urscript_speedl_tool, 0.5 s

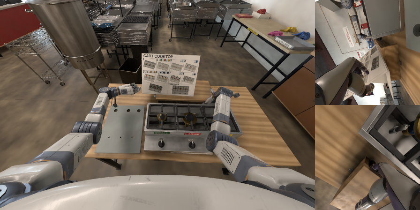R 422 631 584, 4 39 92, -1 92 -39, 96, tips 15 -12 123, 21 106 124, 4 106 126, -12 107 122, -28 104 102. L -158 557 605, 48 32 82, -88 25 41, 18, tips 15 -24 124, 15 -70 125, 7 -43 74, -10 -40 66, -22 -39 60. Base. Head 0 52. Camera 1524, 0 79 62, 100 0 0

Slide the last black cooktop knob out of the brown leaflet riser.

speedl(in_tool([-0.003, -0.001, 0.002, 0.12, -0.02, 0.00]), a=5) # right
rq_move(0) # right
set_thumb([0.000, 0.000, 0.000]) # right
set_index([0.000, 0.000, 0.000]) # right
set_middle([0.000, 0.000, 0.000]) # right
set_ring([0.000, 0.000, 0.000]) # right
set_little([0.000, 0.000, 0.000]) # right
speedl(in_tool([0.000, 0.000, 0.000, 0.00, 0.00, 0.00]), a=5) # left
rq_move(207) # left
set_thumb([0.000, 0.000, 0.000]) # left
set_index([0.000, 0.000, 0.000]) # left
set_middle([0.000, 0.000, 0.000]) # left
set_ring([0.000, 0.000, 0.000]) # left
set_little([0.000, 0.000, 0.000]) # left
set_base([0.000, 0.000, 0.000])
set_head([0.00, 0.00])
